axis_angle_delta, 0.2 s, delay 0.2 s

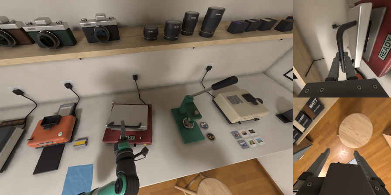R 388 -388 740, 0 0 -100, 0 -100 0, 80. L 349 259 1062, 62 75 -24, -21 -14 -97, 14. Base. Head 36 52. Camera 260 44 1541, 50 36 -79, 59 -81 0

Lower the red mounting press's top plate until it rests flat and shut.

right position: 0.1 -0.1 0.0; rotation: -0.15 -0.99 -0.01 0.1
left position: -1.3 -1.2 -4.6; rotation: -0.90 0.15 -0.41 0.6; gripper: 0.0
base: 0.0 0.0 0.0
head: -0.2 0.0
